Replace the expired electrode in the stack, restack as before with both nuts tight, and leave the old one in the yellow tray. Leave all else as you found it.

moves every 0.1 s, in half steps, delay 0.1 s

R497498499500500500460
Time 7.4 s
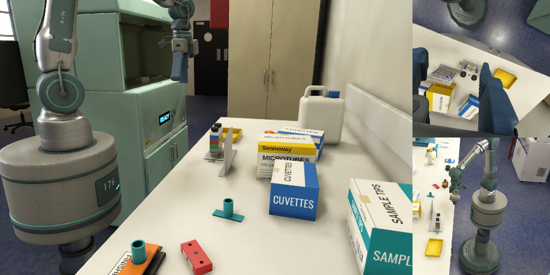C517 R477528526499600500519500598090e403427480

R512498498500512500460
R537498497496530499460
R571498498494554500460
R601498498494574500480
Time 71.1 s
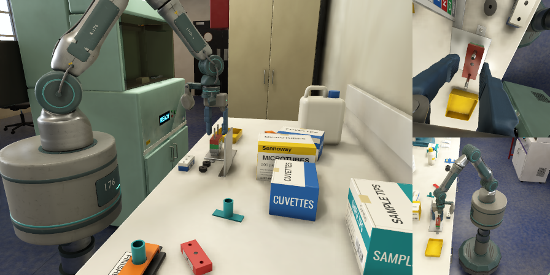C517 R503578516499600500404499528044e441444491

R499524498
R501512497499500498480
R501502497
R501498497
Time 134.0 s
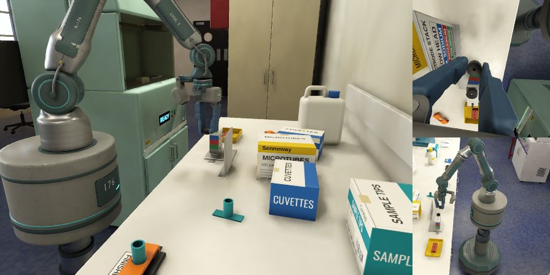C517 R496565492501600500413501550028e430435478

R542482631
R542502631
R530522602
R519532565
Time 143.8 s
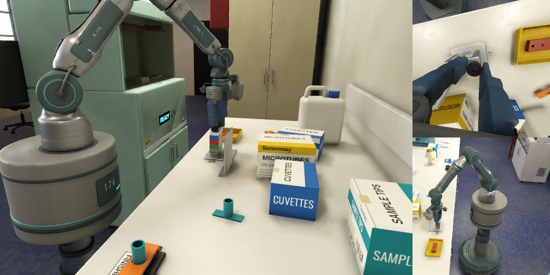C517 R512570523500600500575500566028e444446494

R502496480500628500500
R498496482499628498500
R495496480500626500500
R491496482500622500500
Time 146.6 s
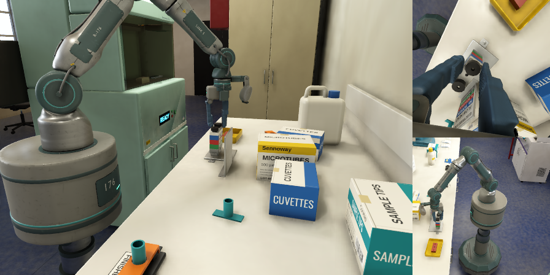C517 R514570522500600499598500520035e445447494

R488496513500374500500
R485498512500374500500
R482498509500372500500
R480498505500372500500
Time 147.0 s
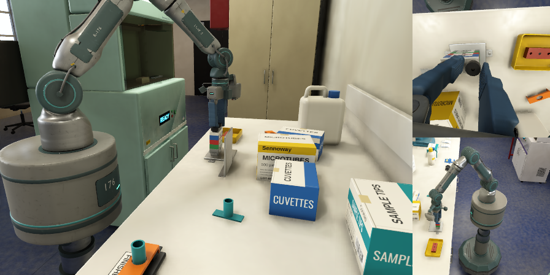C517 R512570525500600499547500588035e444446495

R478496499500374500500
R479496495501374502500
R480496490500372500500
R481498488500372500500
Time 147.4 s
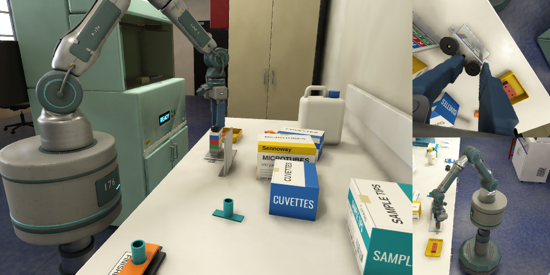C517 R508570524500600500452500588035e441444495

R484498484500374500500
R488498483498374501500
R493498481498372501500
R495496480498372501500
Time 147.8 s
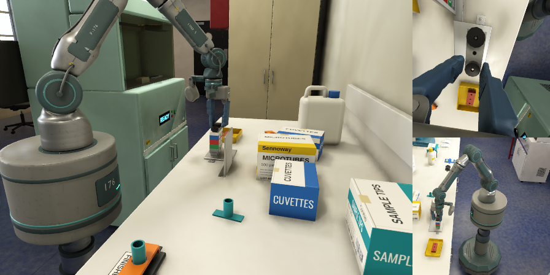C517 R506570522500600500405500530035e440443493

R499496479500374500500
R502496480500374500500
R506498481500372500500
R512498485499372498500
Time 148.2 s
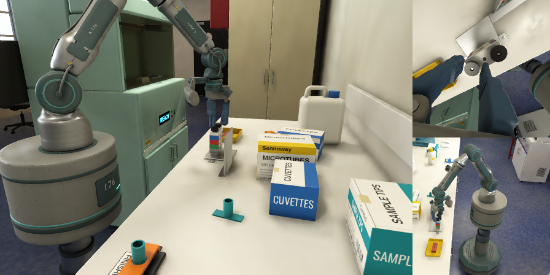C517 R506570518500600500416500446035e440443492

R515498488499372498500
R514498493497382499500
R510498499498402501500
R507496502500430500484
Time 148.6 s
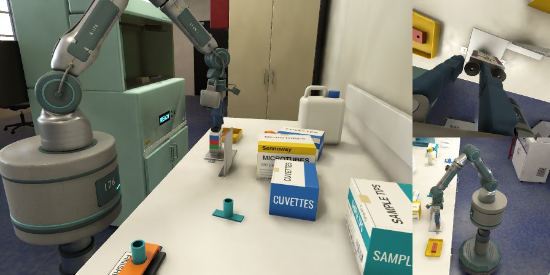C517 R509570517500600500485500401035e442444491

R503496501500464500500
hold
hold
R496496495501510497500
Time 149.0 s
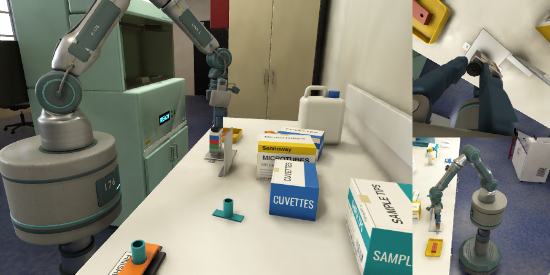C517 R510570517499600500509500400028e442444491

R492496496502536499500
R489496498502566499500
R485496499500598500500
R484496502500618500500
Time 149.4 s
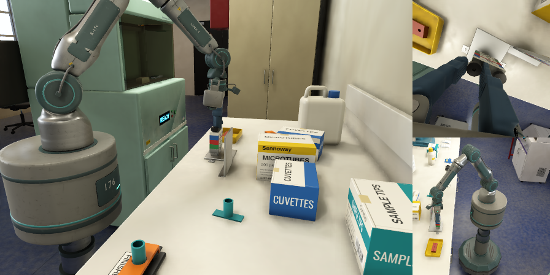C517 R509570518500600500479500402028e442444491

R483498506502628499500
R486498507502630499500
R489496510502630499500
R491496512502630499500
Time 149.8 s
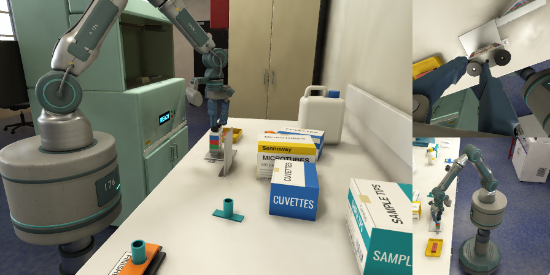C517 R507570519500600499412500453028e440443492

R496496512502630499500
R498496513502628499500
R502496512502628499500
R506496511502628499500
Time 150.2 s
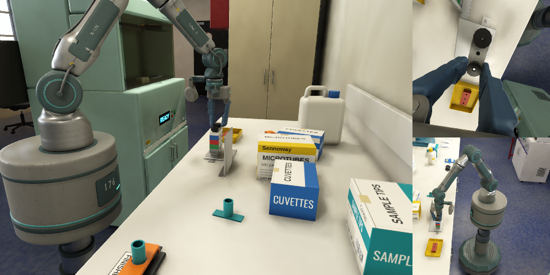C517 R507570522499600499407500538028e441444494

R509498507501628497500
R510496505501628497500
R511496502501628497500
R513496500501628497500
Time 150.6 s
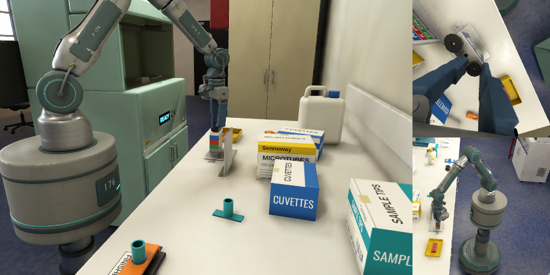C517 R509570524499600500470500595028e442445495

R513496495501628497500
R513496493501628497500
R511498490501628497500
R510498486499628498500
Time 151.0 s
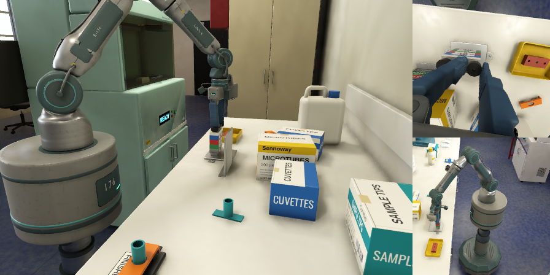C517 R512570524499600500554500584028e444446495

R507496483499628498500
R504496482499628498500
R502496480500628500500
R497496480500626500500
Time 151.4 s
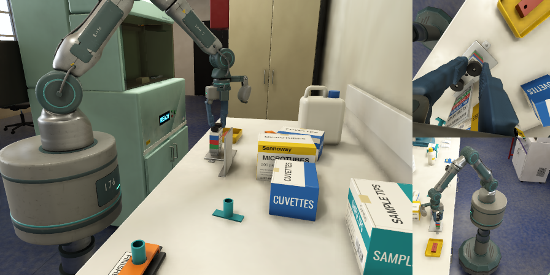C517 R513571521500600500599500511028e445446494

R493496481500626500500
R491496482500618500500
R491496486500598500500
R492496490500570500500
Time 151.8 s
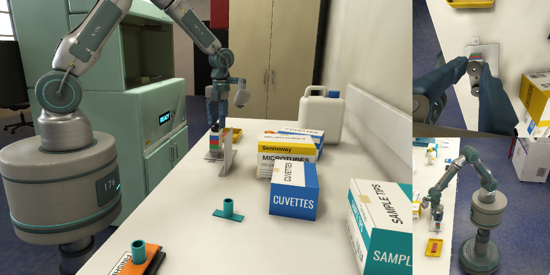C517 R513571519500600501574500433028e444446492

R494496494500536500500
hold
hold
R497498499500500500500
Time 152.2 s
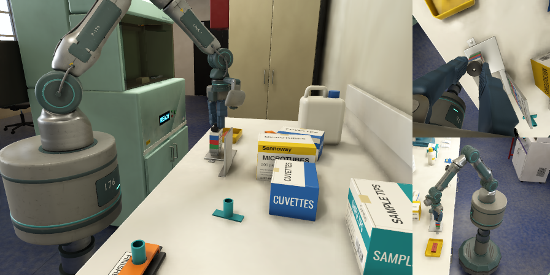C517 R512571518500600500557500418028e443445492

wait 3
R497498499500500500510
R497496499500500500507
hold
hold
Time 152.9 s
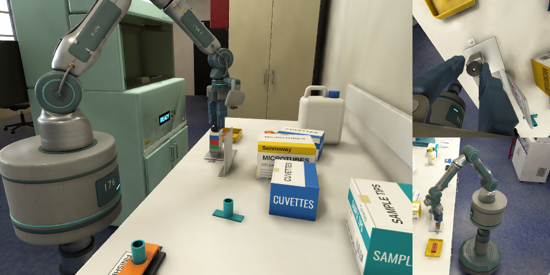C517 R512571518500600500557500418037e443445492

R497498499
R499498498500482500500
R505498496500456500500
R509496501500424500500
